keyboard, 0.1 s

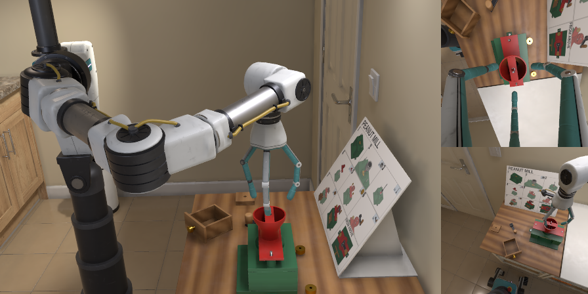R 85 572 993, 1 100 0, 75 -1 -67, 85, tips 0 -48 199, 43 25 200, -43 25 199. Camera 779, -2 40 92, 100 6 0

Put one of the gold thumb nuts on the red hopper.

> d10 r3 s13 e3 x21 thumb 0 3 0 index -3 -1 0 middle 3 -1 0
